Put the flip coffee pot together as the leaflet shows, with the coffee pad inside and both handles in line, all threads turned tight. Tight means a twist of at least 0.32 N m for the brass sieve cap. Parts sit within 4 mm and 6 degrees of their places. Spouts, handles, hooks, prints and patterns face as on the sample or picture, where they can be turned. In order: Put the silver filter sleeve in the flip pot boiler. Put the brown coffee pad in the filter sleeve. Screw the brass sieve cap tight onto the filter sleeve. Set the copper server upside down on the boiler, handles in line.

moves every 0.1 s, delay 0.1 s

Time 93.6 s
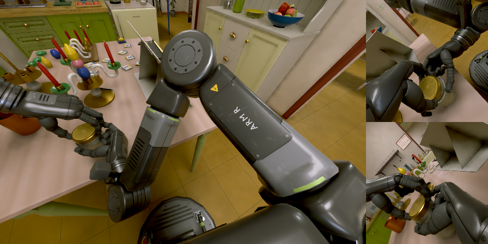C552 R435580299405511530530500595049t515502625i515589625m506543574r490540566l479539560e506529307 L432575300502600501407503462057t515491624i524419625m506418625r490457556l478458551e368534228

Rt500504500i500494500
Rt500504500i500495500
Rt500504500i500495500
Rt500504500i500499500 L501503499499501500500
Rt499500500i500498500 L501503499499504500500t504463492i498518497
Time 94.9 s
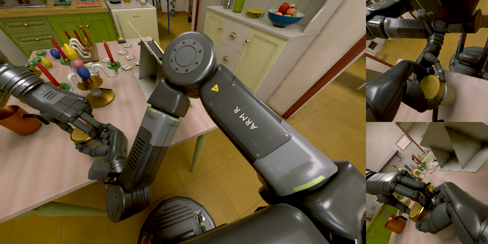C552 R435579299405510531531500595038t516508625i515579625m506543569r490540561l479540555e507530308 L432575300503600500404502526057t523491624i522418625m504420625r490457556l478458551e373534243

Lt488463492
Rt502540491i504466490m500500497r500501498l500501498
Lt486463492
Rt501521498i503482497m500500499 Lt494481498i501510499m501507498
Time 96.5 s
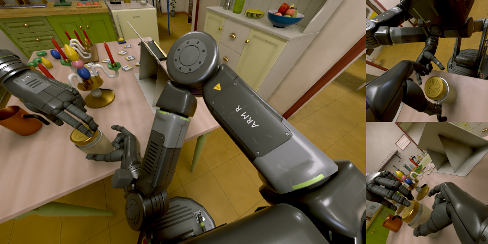C552 R447580296405513530530500595059t515496625i515597625m506543573r490540564l479539557e510529310 L428566300503600499404503527091t517507624i523400625m506401625r490459562l478460556e373531242

R510447526493499474500e574456514 L442499504500469498500r500500502e489510462
R515444527493499474500 L444499505501469500500r500500502l501500501e491509465
R523445525494499474500 L444500506502470502500e494508470
R530449523495499474500 L444502508502470503500l500500501e496506477
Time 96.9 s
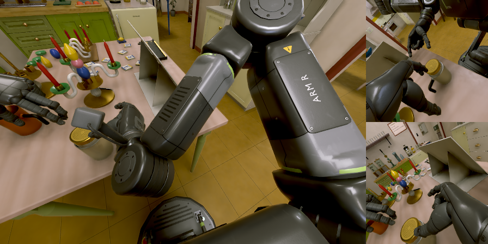C552 R452562305415545527530499595060t515496624i515597625m506543574r490540566l478539559e537513315 L406565302506600501401506486091t516507624i523400625m506401625r490459565l478460558e368534228

R536453521496500475500 L445504511502470503500r500501501l500501501
R540457517497500476500 L447504515501470503500
R544461513499499477500 L447505518500471504500
R547466511501499477500 L448506522499470503500
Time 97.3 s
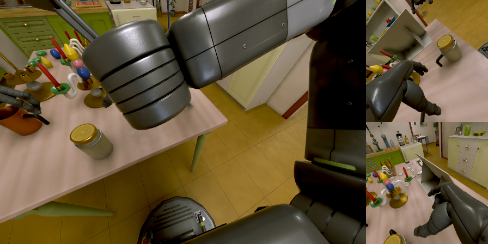C552 R466544313435573523529495596060t515496624i515597625m506543574r490540566l478539559e561499308 L383566307502600505415504447091t516507624i523400625m506401625r490460566l479461560e366537221

R551473510503499478500 L450507524499470502500
R553482511505499480500 L452508525499470501500e503495513
R553492513506498483500 L454508525498471499500
R545499513505498488500 L462506522498476498500
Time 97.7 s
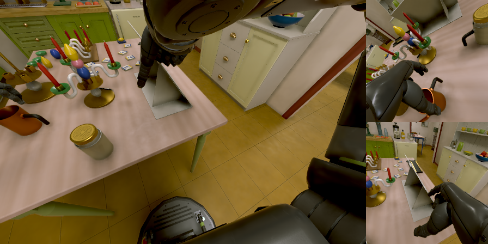C552 R487533318459588525524484596060t515496624i515597625m506543574r490540566l478539559e577496302 L362570316498600503444501417091t516507624i523400625m506401625r490460566l479461560e367536224

R534501511504499492500 L472505516498482499500
R521502507502500495500 L484502510499489500500
R509501502501500497500 L494500504500495500500
hold
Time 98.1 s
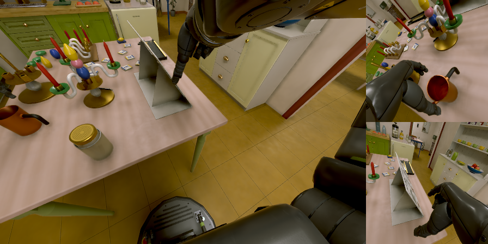C552 R501534322470591529520477595060t515496624i515597625m506543574r490540566l478539559e588500299 L349572322500600500468500405091t516507624i523400625m506401625r490460566l479461560e368535231

R501499499
hold
hold
hold
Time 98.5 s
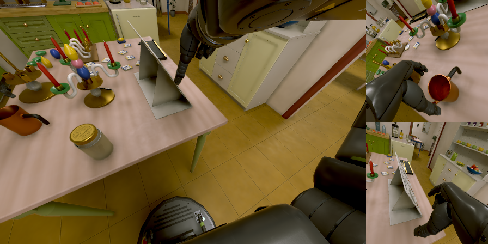C552 R502534322471591529519476595060t515496624i515597625m506543574r490540566l478539559e589501300 L349572323501600500469500405091t516507624i523400625m506401625r490460566l479461560e369535231

hold
L502497500
hold
hold
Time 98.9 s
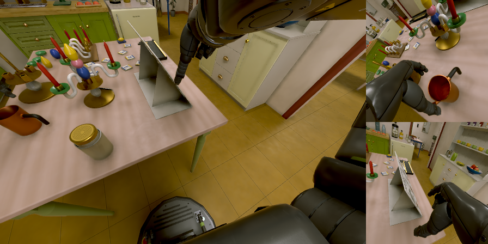C552 R502534322471591529519476595060t515496624i515597625m506543574r490540566l478539559e589501300 L349572323500600500469500405091t516507624i523400625m506401625r490460566l479461560e368535231

hold
L504507498
L507515498500499500500
L508521497
L508520498
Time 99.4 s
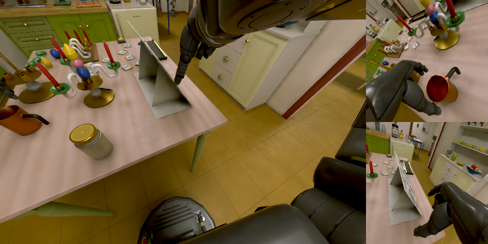C552 R502534322471591529519476595060t515496624i515597625m506543574r490540566l478539559e588501300 L350575323500600500470500405091t516507624i523400625m506401625r490460566l479461560e368536230

L506518498
L504514499
L503507499
hold
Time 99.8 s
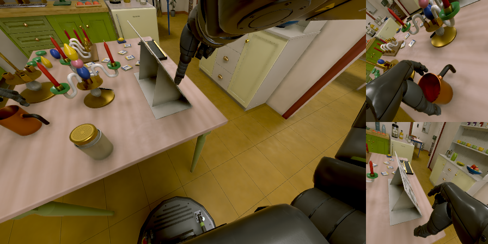C552 R502534322471591529519476595060t515496624i515597625m506543574r490540566l478539559e588501300 L352583322500600500470500405091t516507624i523400625m506401625r490460566l479461560e367539228

hold
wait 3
L500498499500500501500
hold
hold
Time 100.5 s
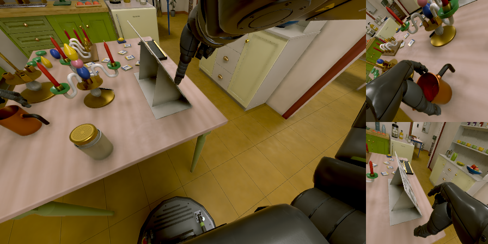C552 R502534322471591529519476595060t515496624i515597625m506543574r490540566l478539559e588501300 L352584322500600500470500405091t516507624i523400625m506401625r490460566l479461560e367540227

L501499500
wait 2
Ri501501500m500500501
Rt500498500i503503500m499501512
Rt500496500i505506500m499514535
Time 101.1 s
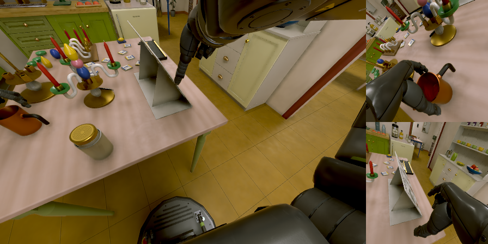C552 R502534322471591529519476595060t515495624i515598625m506543575r490540566l478539559e588501300 L352584322500600500470500405091t516507624i523400625m506401625r490460566l479461560e367540228

Rt501494499i507507499m499537546
Rt501494499i506505499m501557536
Rm501546515
Rm501528502
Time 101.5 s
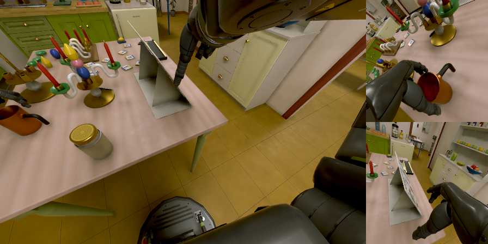C552 R502534322471591529519476595094t515488623i523606624m505589626r490540566l478539559e588501300 L352584322500600500470500405091t516507624i523400625m506401625r490460566l479461560e367540228

hold
hold
Rt500505501i500493501m500496499 Lt499494500i500506500m500506500
Rm500495500
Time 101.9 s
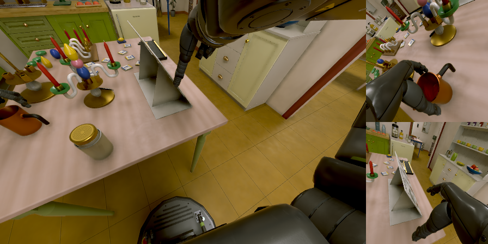C552 R502534322471591529519476595096t515488623i524606624m506606625r490540566l478539559e588501300 L352584322500600500470500405090t516506624i523401625m506401625r490460566l479461560e367540228

Rt500505501m500495500 Lt500495500i500505500m501506500
Rt500506501i500498500m500498500 Lt500495500i500505500m501505500
Rt499501500i500501500m500498500 Lt500494500i500505500m500505500
Ri500501500 Lt500494500i500505500m500505500
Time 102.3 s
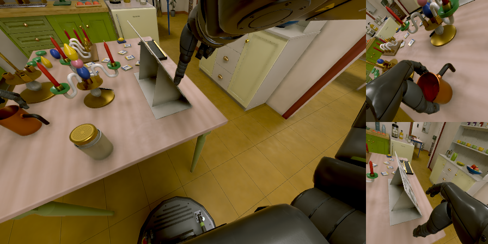C552 R502534322471591529519476595089t516495624i524599625m506600625r490540566l478539559e588501300 L352584322500600500470500405074t515499624i523409625m507409625r490460566l479461560e367540228

Lt500499500i500505500m500505500
Li500501500m500505500
Lt500488500i500505500r500500499l500500499
Lt501474499i500510500m500508499r500500497l501500497
Lt502465496i499515500m500513498
Lm500514498r500500497l501499497
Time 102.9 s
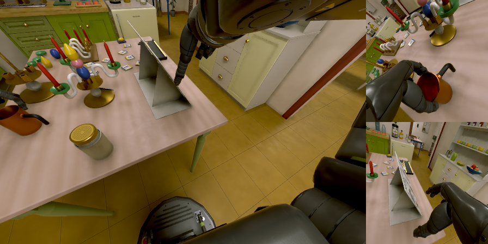C552 R502534322471591529519476595091t515494624i524600625m506599625r490540566l478539559e588501300 L352584322500600500470500405067t515495624i524413625m506413625r490460565l479461558e367540227

R499498499499499503500 L501492499i499517499m499516497r500500497l501500497
R496496500498498508500 L501482499r500500497l500500498e500492501
R492494500496497514500 L506471497499498497500r500500497l500500498e502487502
R488492499494495520500 L515464494496495491500
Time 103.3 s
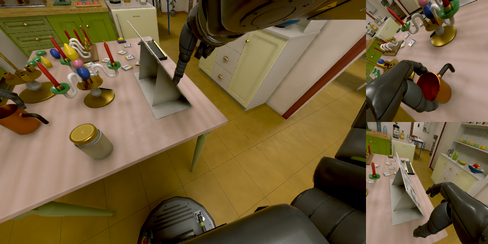C552 R500533322467590527519478596091t515494624i524600625m506599625r490540566l478539559e590502300 L352581322500600500470500405066t515494625i524413626m506413625r491460561l479461555e367539227

R485491499492494524500 L525465489493492484500r499499497l500499498
R482491499491493526500e516521505 L534470485490489477500
R480491500491493528500e515522505 L539476484488486473500
R479490499491493529500 L540477484487485472500m500515498r500499499l500499499
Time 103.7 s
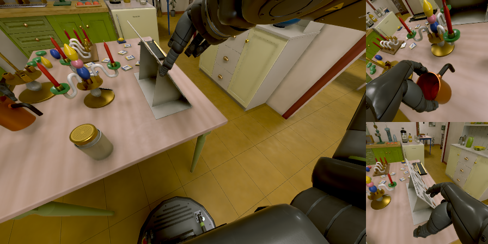C552 R493530322439578515516493598091t515494624i524600625m506599625r490540566l478539559e595509302 L361569318520598492480496402066t515494625i524413626m506413625r490460558l479460553e368535227

R480491499491493529500 L540477485487485472500
R480491500491493528500 L541476486487485472500
R480492500491493528500 L542477489487485473500r500499499l500499499
R478492499491493529500 L542477490487484472500
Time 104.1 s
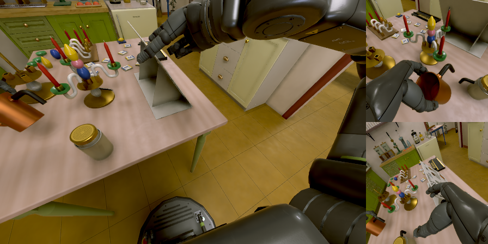C552 R483526322413550500506510599091t515494624i524600625m506599625r490540566l478539559e599519305 L378560312557581484496483402066t515494625i524413626m506413625r490459557l478459552e367535223

R479493499491493528500 L543478492487484472500
R481493499492493525500e495525512 L543479494487485473500r500499499e499503484
R484494499493494521500e493522511 L544479496487485473500e499503484
R488495499495496516500 L546479498487485472500e499505485
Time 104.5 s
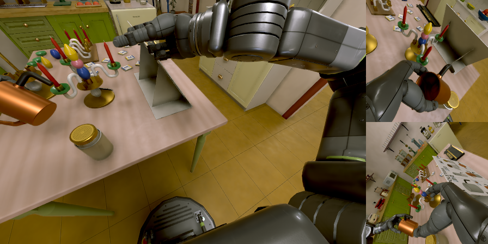C552 R473521321402514487490522597091t515494624i524600625m506599625r490540566l478539559e598529310 L396550309585551487507465407066t515494625i524413626m506413625r490458556l478458551e366537216

R494496499497498510500 L546480500487485472500e499507487
R498498499 L547480502487486472500e499506489
L548480503487487472500e500504492
L550480504487487471500e500502495
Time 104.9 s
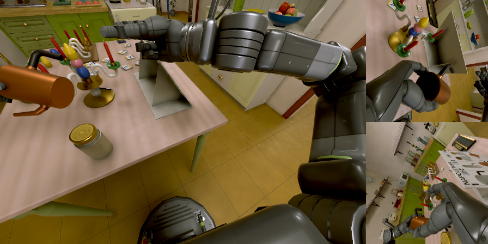C552 R470519321402497483483525595091t515494624i524600625m506599625r490540566l478539559e596534313 L414541309599514500508445417066t514494625i524413626m506413625r490457556l478458551e366539211

L549481505487488472500
L547480505488489473500
L540483504490491477500e499504508
L531486503492493482500e498506507
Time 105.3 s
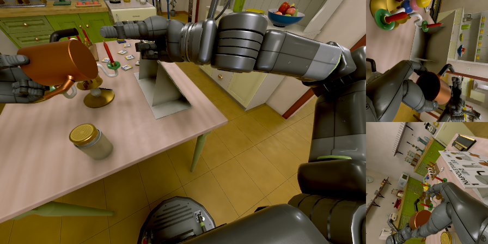C552 R469519321402497483483524595091t515494624i524600625m506599625r490540566l478539559e595534313 L433532312596478517497430429066t514494625i524413626m506413625r490457556l478458551e366539210

L519491502495496489500
L509494501498498495500
hold
hold
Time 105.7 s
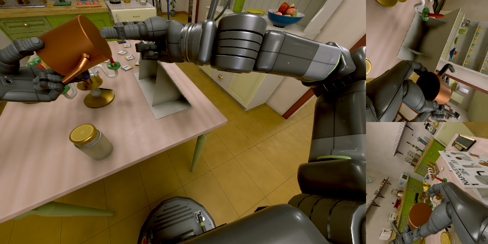C552 R469520321401498483483524595091t515494624i524600625m506599625r490540566l478539559e595535313 L442528313589463526489425434066t514494625i524413626m506413625r490457556l478458551e365540213

hold
R494501497499501502500 L501499499t504468496i498517499
R487502495499502503500
R481504493499502504500
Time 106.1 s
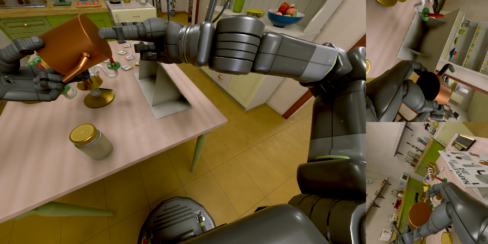C552 R468520321401496484483525595091t515494624i524600625m506599625r490540566l478539559e594535313 L442528313589463526489426434066t515494625i523413626m506413625r490457556l478458551e365540213

R481504493500502503500
R484505494
R489503495 Lt501468495m501515498
R495501497
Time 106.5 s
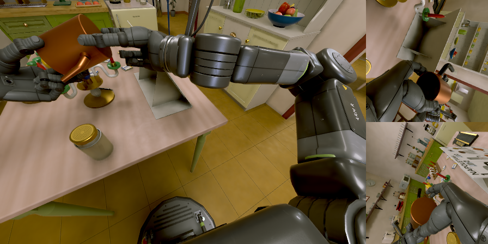C552 R461522319401493486485525596091t515494624i524600625m506599625r490540566l478539559e585538319 L442528313589463526489425434066t516494625i523413626m506413625r490457556l478458551e366540213

R499500498
hold
hold
Rt500506500i500494500m500495500
hold
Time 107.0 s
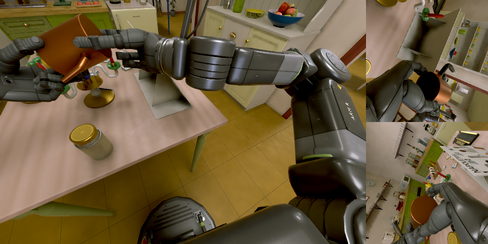C552 R459522318401493486485525596090t515494624i524600625m506599625r490540566l478539559e583538320 L442528313589463526489426434066t515494624i523413626m506413625r490457556l478458551e365540213

Rt500506500i500494500m500495500
Rt500506500i500494500m500495500
Rt500506500i500494500m500495500
Rt500506500i500494500m500495500
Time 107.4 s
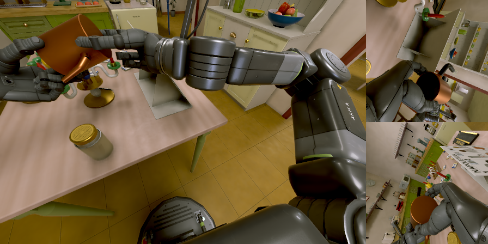C552 R459522318401493486485525596074t515502624i524590625m506592625r490540566l478539559e583538320 L442528313589463526489426434066t515494624i523413626m506413625r490457556l478458551e365540213

Rt500501500i500494500m501495500
Ri500499500m501495500 L501498499501500499500
Rt500502500i500499500m501500500
Rt501520500i499492500m500494499r500500499
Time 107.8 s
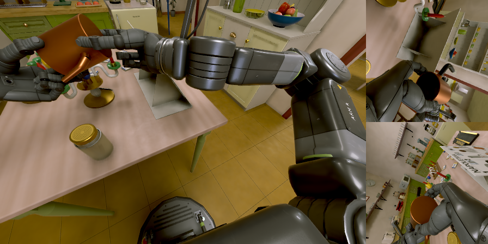C552 R459522318401493486485525596070t515503624i524587625m507587625r490540566l478539559e583538320 L442528314589463526488426434066t515494624i523413626m506413625r490457556l478458551e365540213

Rt502535496i499484499m499486498r500500497l501501498
Rt503545491i498478498m499480496
Ri498477498m499480496r500500497l501501497
Rt503544490i498476497m499478495r500500497
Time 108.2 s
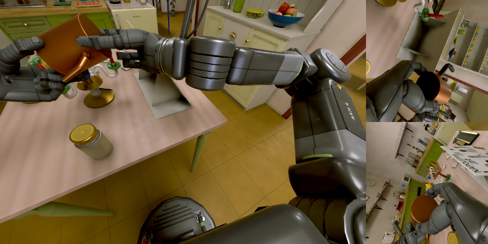C552 R459522318401493486485525596066t515506624i524587625m506587625r490540563l479540557e583538320 L442528314589463526488426434066t515494624i523412626m506413625r490457556l478458551e365541213

Rr500500497l500500498
Rr500500497l500500498
hold
Rt504544490m500479496r500501497l500501498 L502498498500500500500t501476498i499513500m500512499
L501499498t500492500i500504500m500504500
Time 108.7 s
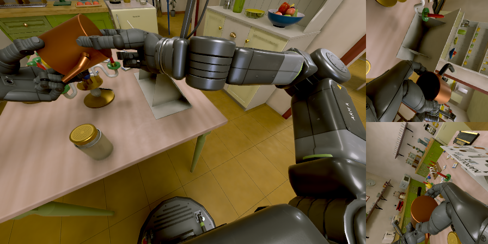C552 R459522318401493486484525596065t515506625i524587625m506587625r491540559l479540554e583538320 L442528314589463526488426434066t515494624i523412626m506413625r490457556l478458551e365541213

Lt500501500i500499500m500499500
Rt503544490r499501498l500501498 Lt500501500i500499500
L500499499t500502500i500499500m500499500e499505501
Re502496499 Lt500502500i500499500m500499500e498507501
Rr500502499 L499500499t500506500i500495500m500495500r500501502l500501501
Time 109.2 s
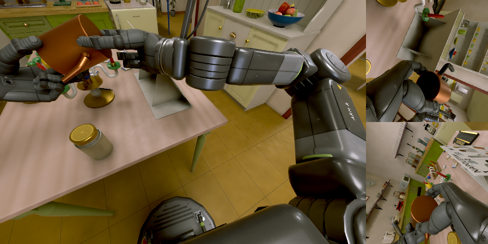C552 R459522318401493486484525596065t515506625i524587625m506587625r490542556l478542551e583538320 L441528313589463526488426434071t515496624i524409626m506410625r490457556l478458551e365541213

L497499497t500510500i500488500m500489500r500503503
L493502496m500489500r500502506l501502505
R504499499502500497500 L483504494500500502500i500497500m500495500r500501504l501501503
R505500499503499492500 L473504491500500504500i500503500m500500499r500500503l501501506
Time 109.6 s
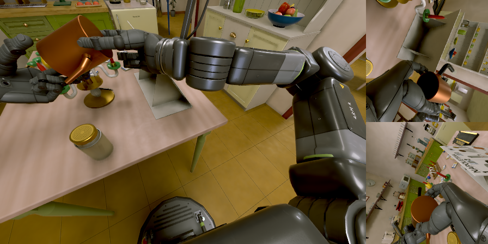C552 R459523318401493486485525596065t514507625i523587625m506587625r490543556l478542551e583537319 L440529313589463526488426434091t515505624i524397625m506400626r490460559l478460553e365543212

R498505494506497484500 L463494487499499511500i500501500m500502500r500499504
R487511489509496477500 L458482485498497519500i500499499l500501504
R480516486511495472500 L456475485498496523500r500500502l500500502
R477518486512495471500 L459475487498495523500r500500502
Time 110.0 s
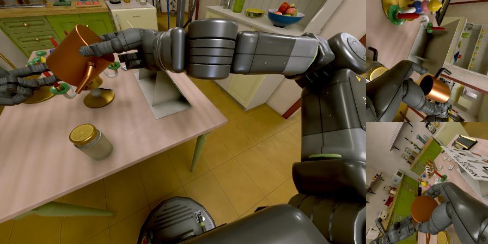C552 R458526317402514483486520597065t514507625i523587625m506587625r490543556l478542551e582528318 L426528309593476528500424435089t515506624i523404627m506400625r490459564l479461559e365544205

R477519486512494470500e462457492 L469479490498496519500
R477519486511495470500 L480485493499498513500
R478518486511495470500 L491492496500499507500
R477519485512495470500
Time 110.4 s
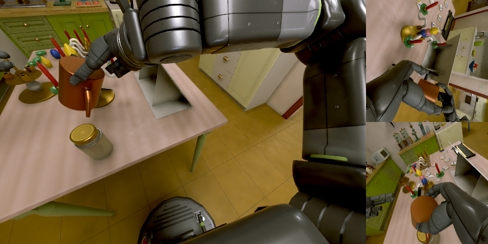C552 R449536311418554482485511598065t514507625i523587625m506587625r490543556l478542551e568512315 L412521305594501533523426437089t515506624i523404627m506400625r490459566l479461560e366541204

R477518485512495471500
R479517486510495474500
R484513489508496480500
R490509493506497487500
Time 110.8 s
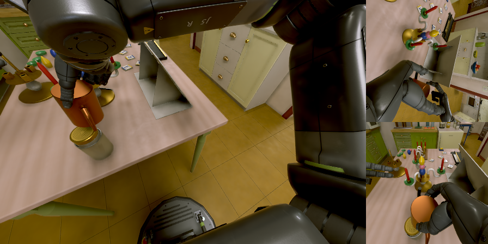C552 R441545306448584487481503598065t514507625i524587625m506587625r490543556l478542551e547501310 L411521305594503534525426437089t515506624i523404627m506400625r490459566l479461560e366541205

R496503497503499493500 L503498500
hold
hold
hold
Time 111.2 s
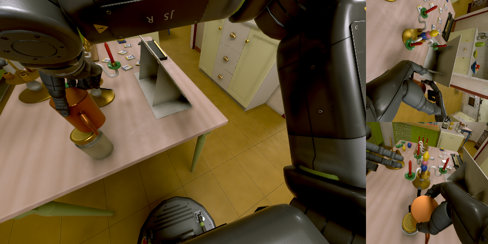C552 R438548305460591490479501598065t514507625i524587625m506587625r490543556l478542551e540500307 L412520305594503534525426437089t515506624i523404627m506400625r490459566l479461560e366541205

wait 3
L502499499
hold
Rt505544490
hold
hold
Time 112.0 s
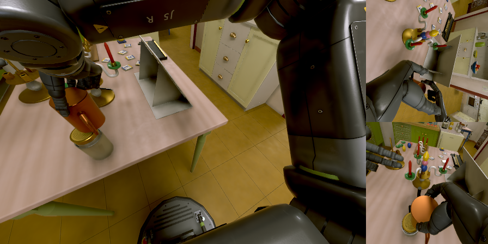C552 R438548305460591490479501598065t514507625i524587625m506587625r490543556l478542551e540500307 L412521305594503534525426437089t515506624i523404627m506400625r490459566l479461560e366541205

R495502492
R488506486500499500500
R486510484
R489511487500499501500
